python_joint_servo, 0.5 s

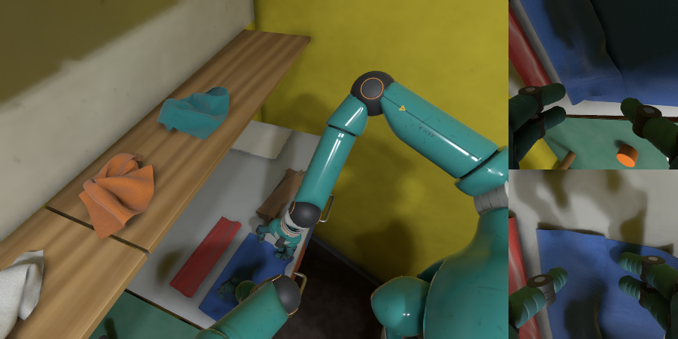R joints 113 44 -123 113 61 -44 -75, 478 -116 866, 40 2 -92, -91 -3 -40, 45, tips 0 -31 145, 12 30 147, -12 31 147. L joints 107 40 -113 117 -131 65 -87, 478 85 886, 57 5 -82, -77 40 -50, 48, tips 0 33 145, 12 -32 146, -12 -32 146. Torso joints 482. Base. Camera 236 279 1659, 40 -58 -71, -86 -50 -7
right.servo_j([1.970, 0.775, -2.151, 1.975, 1.065, -0.776, -1.308])
right.gripper.move(0.045)
right.move_thumb(0.000, -0.031, 0.145)
right.move_index(0.012, 0.030, 0.147)
right.move_middle(-0.012, 0.031, 0.147)
left.servo_j([1.874, 0.706, -1.973, 2.043, -2.281, 1.132, -1.513])
left.gripper.move(0.048)
left.move_thumb(0.000, 0.033, 0.145)
left.move_index(0.012, -0.032, 0.146)
left.move_middle(-0.012, -0.032, 0.146)
torso.move(0.482)
base.move(0.000, 0.000, 0.000)

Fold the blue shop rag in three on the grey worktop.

right.servo_j([1.967, 0.772, -2.152, 1.972, 1.065, -0.775, -1.308])
right.move_thumb(0.000, -0.032, 0.145)
left.servo_j([1.634, 0.770, -1.707, 2.050, -2.354, 1.319, -0.586])
